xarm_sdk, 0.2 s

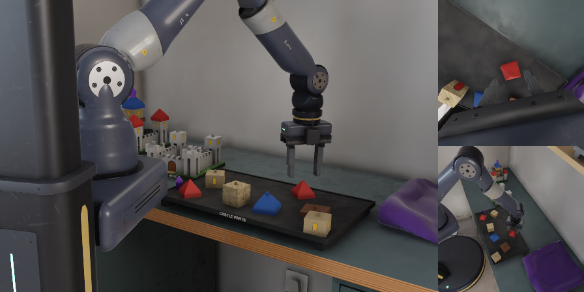R 414 -359 825, 0 0 -100, 45 -89 0, 56. Base. Camera -829 -439 1202, 94 22 -25, 23 -97 1
arm.set_servo_cartesian([414.2, -358.7, 825.0, -179.9, -0.4, 27.0])
arm.set_gripper_position(432)
base.move(0.0, 0.0, 0.0)

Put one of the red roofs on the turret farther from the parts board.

arm.set_servo_cartesian([414.8, -358.9, 821.4, -180.1, -0.3, 27.1])
base.move(-0.1, 0.0, 0.0)
